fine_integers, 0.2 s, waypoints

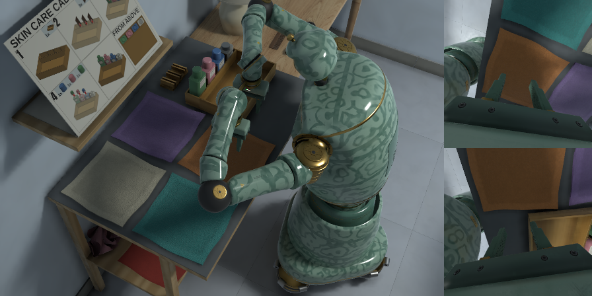R 390 8 130, -1 0 -100, 100 -5 -1, 50. L 403 188 134, 0 -1 -100, 100 -5 0, 50. Base. Camera 114 1193 1481, 18 -58 -79, -95 -31 1
39018,771,12951,-22712,-21597,77,5019,40313,18770,13357,22701,21641,-28,5011,0,0,0

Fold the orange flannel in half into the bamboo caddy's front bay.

39020,775,12953,-22713,-21598,74,5019,40315,18772,13359,22692,21664,-31,5011,20,507,-87
